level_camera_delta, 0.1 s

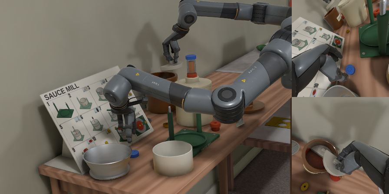R 83 438 1979, 5 100 -6, -72 8 69, 8, tips 17 33 123, 24 58 124, 6 58 124, -13 42 56. L -107 577 1460, 0 100 -1, -4 -1 -100, 57, tips 17 -10 124, 27 -83 125, 6 -84 124, -13 -40 67. Camera 660, -3 29 96, 100 9 0

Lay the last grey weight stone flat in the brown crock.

R467499467501503501492t504531487i499484493m500486492r500500500 L500500500500500500501t500500500i500500500m500500500r500500499
